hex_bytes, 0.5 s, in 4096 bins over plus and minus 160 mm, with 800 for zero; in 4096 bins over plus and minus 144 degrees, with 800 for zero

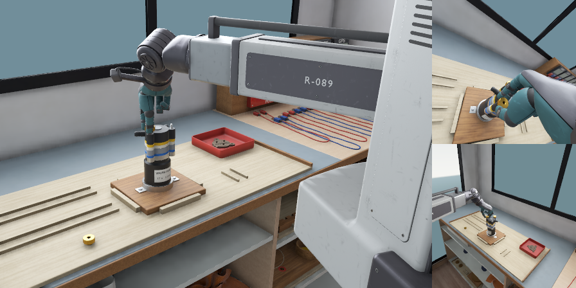R -148 371 1001, 0 100 -1, -22 1 98, 15, tips 15 32 121, 24 60 122, 6 64 122, -8 28 64, -17 31 56. Base. Camera 572, 1 38 92, 100 -3 0

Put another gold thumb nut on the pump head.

7FC8157F77FB800B26FFA8008008007FC7F47FC800800800800800800800800800800800800
